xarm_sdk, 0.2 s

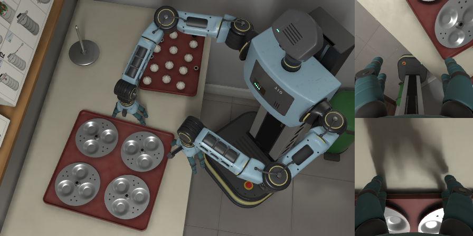R 521 -344 764, 0 0 -100, -61 79 0, 112, tips 19 -66 131, 19 66 131, -19 67 131, -19 -66 131. L 474 -16 925, 0 0 -100, 0 -100 0, 112, tips 19 66 131, 19 -66 131, -19 -66 131, -19 66 131. Base. Camera 874 392 2390, -28 -34 -90, -80 60 3
right.set_servo_cartesian([520.6, -344.3, 763.8, 179.8, -0.1, -142.2])
right.set_gripper_position(850)
right.move_thumb(18.6, -65.9, 131.1)
right.move_index(18.6, 65.7, 131.2)
right.move_middle(-18.6, 66.5, 131.3)
right.move_ring(-18.6, -66.5, 130.8)
left.set_servo_cartesian([474.2, -15.7, 924.9, -179.9, 0.1, 0.0])
left.set_gripper_position(850)
left.move_thumb(18.6, 66.1, 131.0)
left.move_index(18.6, -66.1, 131.0)
left.move_middle(-18.6, -66.1, 131.0)
left.move_ring(-18.6, 66.1, 131.0)
base.move(0.0, 0.0, 0.0)

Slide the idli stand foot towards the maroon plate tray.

right.set_servo_cartesian([514.7, -349.0, 778.8, 179.8, -0.1, -142.2])
right.move_thumb(18.6, -64.9, 131.2)
right.move_index(18.6, 64.7, 131.2)
right.move_middle(-18.6, 64.5, 131.3)
right.move_ring(-18.6, -65.5, 130.8)
left.set_servo_cartesian([474.4, -15.7, 924.8, -179.9, 0.1, 0.0])
base.move(-0.1, 0.1, 0.0)
